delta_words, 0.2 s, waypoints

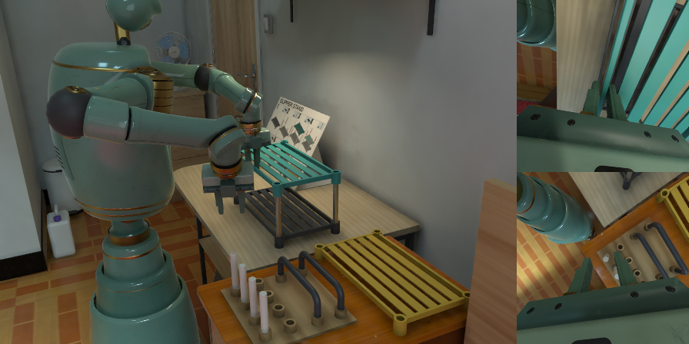R -84 474 1029, -1 93 37, 100 0 3, 38. L -40 527 1426, 1 100 -1, 92 -1 39, 14. Base. Camera 714, -2 35 94, 100 5 0

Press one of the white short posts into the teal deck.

R down 30 tipnear 3 cw 5 L up 30 tipaway 0 B500500500
